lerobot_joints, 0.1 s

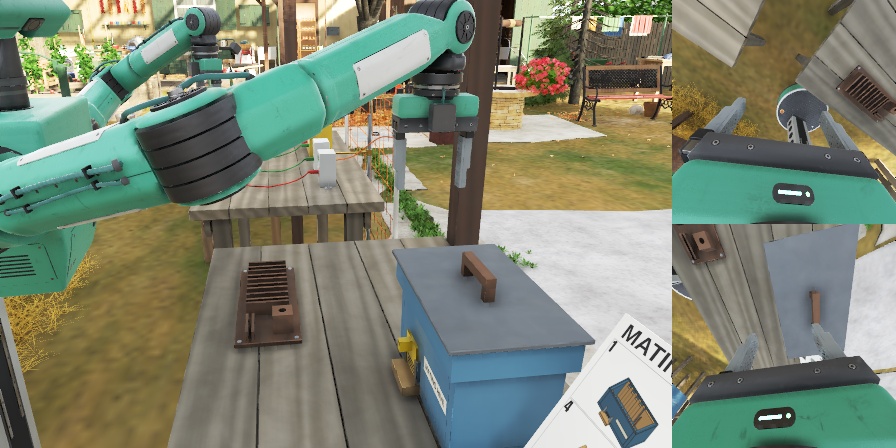R joints 110 36 -91 66 -79 107 -54, 700 -307 366, -1 -1 -100, 100 -9 -1, 80. L joints 164 81 -129 116 115 -116 57, 382 461 381, 0 0 -100, 34 -94 0, 110. Torso joints 610. Base. Camera 410 -1004 576, 20 92 -35, 98 -21 -1
{"right_j1.pos": 110.5, "right_j2.pos": 36.3, "right_j3.pos": -91.2, "right_j4.pos": 65.7, "right_j5.pos": -79.3, "right_j6.pos": 107.0, "right_j7.pos": -54.2, "right_grip.pos": 72, "left_j1.pos": 164.0, "left_j2.pos": 81.2, "left_j3.pos": -129.2, "left_j4.pos": 115.8, "left_j5.pos": 114.9, "left_j6.pos": -116.0, "left_j7.pos": 56.9, "left_grip.pos": 100, "t1.pos": 610.3, "forward.pos": 0.0, "left.pos": 0.0, "turn_left.pos": 0.0}

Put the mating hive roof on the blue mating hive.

{"done": true}
